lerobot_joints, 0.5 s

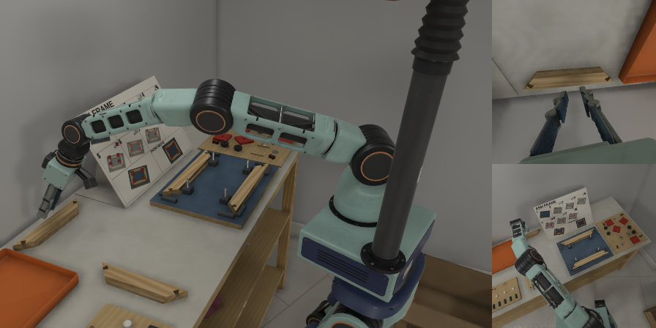R joints -37 70 -22 46 29 39 -13, 743 398 63, 42 24 -87, -48 88 0, 30. Torso joints 401. Base. Camera -246 847 772, 51 -70 -50, -79 -61 4
{"j1.pos": -37.5, "j2.pos": 69.6, "j3.pos": -22.0, "j4.pos": 46.1, "j5.pos": 29.0, "j6.pos": 38.7, "j7.pos": -12.6, "grip.pos": 22, "t1.pos": 400.7, "forward.pos": 0.0, "left.pos": 0.0, "turn_left.pos": 0.0}

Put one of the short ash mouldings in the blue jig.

{"j1.pos": -37.2, "j2.pos": 69.6, "j3.pos": -21.5, "j4.pos": 46.9, "j5.pos": 29.1, "j6.pos": 37.7, "j7.pos": -13.3, "grip.pos": 9, "t1.pos": 400.8, "forward.pos": 0.0, "left.pos": 0.0, "turn_left.pos": 0.0}
